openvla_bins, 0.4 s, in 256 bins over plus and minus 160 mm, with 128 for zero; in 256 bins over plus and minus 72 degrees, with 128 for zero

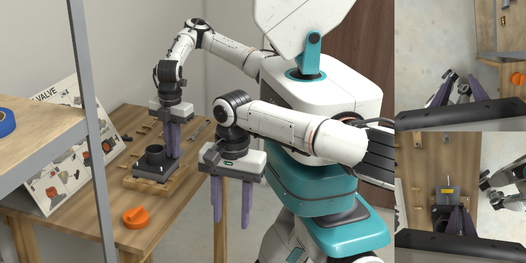R -73 63 1435, 2 89 46, 85 22 -47, 12. L 73 185 1017, 2 88 47, -93 -16 34, 50. Base. Camera 804, -2 -89 -46

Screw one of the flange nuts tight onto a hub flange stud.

128 128 128 130 207 169 0 128 128 128 128 128 128 99 128 128 128
